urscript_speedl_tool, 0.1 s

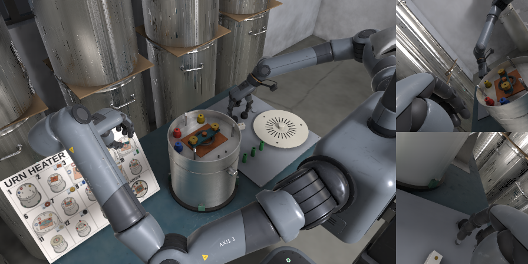R 172 903 1033, 0 100 0, -96 0 -28, 40, tips 17 8 124, 27 85 125, 6 43 75, -13 40 66. L -196 619 598, 18 94 30, -49 35 -80, 20, tips 17 -29 123, 25 -65 125, 6 -65 124, -14 -66 121. Base. Camera 991, 0 70 71, 100 0 0

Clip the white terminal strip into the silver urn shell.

speedl(in_tool([0.008, -0.024, 0.043, -0.01, 0.02, -0.06]), a=5) # right
rq_move(148) # right
set_thumb([0.000, 0.000, 0.000]) # right
set_index([0.000, 0.000, 0.000]) # right
set_middle([0.000, 0.000, 0.000]) # right
set_ring([0.000, 0.000, 0.000]) # right
speedl(in_tool([0.000, 0.000, 0.000, 0.00, 0.00, 0.00]), a=5) # left
rq_move(202) # left
set_thumb([0.000, 0.000, 0.000]) # left
set_index([0.000, 0.000, 0.000]) # left
set_middle([0.000, 0.000, 0.000]) # left
set_ring([0.000, 0.000, 0.000]) # left
set_base([0.000, 0.000, 0.00])
